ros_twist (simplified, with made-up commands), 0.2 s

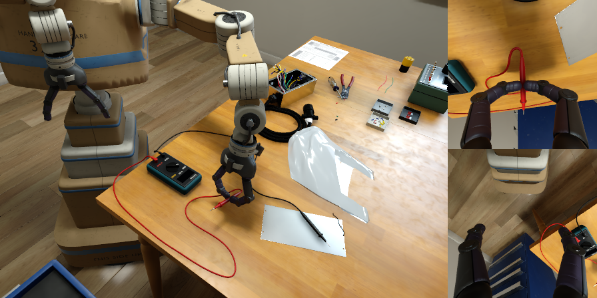R 283 30 142, 0 0 -100, 0 100 0, 126, tips 0 -74 146, 0 74 147. L 541 402 49, 17 -14 -98, 78 62 5, 2, tips 0 10 130, 0 -9 130. Camera 993 266 647, -72 18 -67, 17 98 7

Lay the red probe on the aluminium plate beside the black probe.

right_twist: {linear: {x: 0.000, y: 0.000, z: 0.000}, angular: {x: 0.00, y: 0.00, z: 0.00}}
right_gripper: {position: 0.126}
right_thumb: {thumb_x: 0.000, thumb_y: 0.000, thumb_z: 0.000}
right_index: {index_x: 0.000, index_y: 0.000, index_z: 0.000}
left_twist: {linear: {x: 0.010, y: 0.077, z: 0.003}, angular: {x: -0.15, y: -0.18, z: 1.16}}
left_gripper: {position: 0.000}
left_thumb: {thumb_x: 0.000, thumb_y: 0.000, thumb_z: 0.000}
left_index: {index_x: 0.000, index_y: 0.000, index_z: 0.000}
